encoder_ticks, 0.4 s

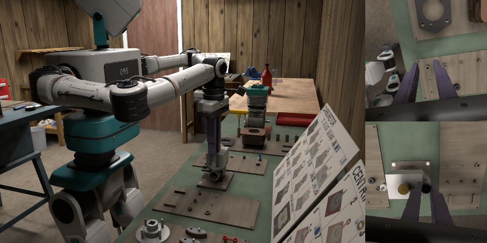R joints 86 13 -79 84 -95 100 79, 475 -19 129, 0 0 -100, -15 -99 0, 18. L joints 98 64 -99 124 -88 86 -29, 373 265 96, 0 0 -100, 100 3 0, 30. Torso joints 396. Base. Camera 732 -864 480, -38 88 -28, 92 39 -3
3029,2194,1152,3002,970,3184,2944,18,3165,2778,919,3455,1047,3032,1715,30,396,0,0,2048

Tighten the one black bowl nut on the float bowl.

3009,2190,1176,3003,946,3201,3532,8,3144,2779,941,3455,1041,3039,1715,30,396,0,0,2048
